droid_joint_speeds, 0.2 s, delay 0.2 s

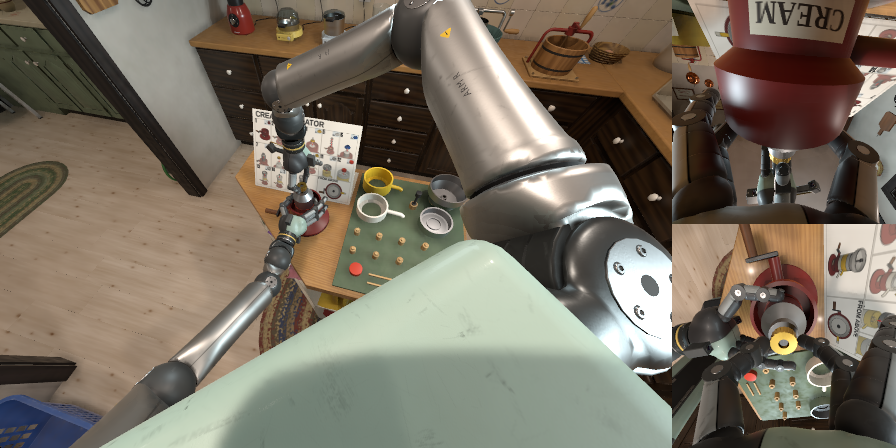R joints 109 20 -131 82 -58 22 -158, 608 -176 194, -1 0 -100, 64 -77 0, 30, tips 0 -25 144, 23 102 130, 0 23 146, -23 103 129. L joints 25 9 -70 72 22 6 -59, 602 -171 125, 73 -68 0, 68 73 -1, 62, tips 0 42 145, 23 -77 145, 0 -37 146, -23 -77 145. Torso joints 828. Base. Head -29 57. Camera 116 -34 740, 47 -26 -84, -48 -88 0

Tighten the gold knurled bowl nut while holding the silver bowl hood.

[0.00, 0.00, 0.00, 0.00, 0.00, 0.00, 0.00, 0.91, 0.000, 0.077, -0.021, 0.000, -0.017, 0.011, 0.000, -0.089, -0.036, 0.000, -0.016, 0.014, 0.00, 0.00, 0.00, 0.00, 0.00, 0.00, 0.00, 0.62, 0.000, 0.000, 0.000, 0.000, 0.000, 0.000, 0.000, 0.000, 0.000, 0.000, 0.000, 0.000, 0.000, 0.000, 0.000, 0.00, 0.00, 0.00]
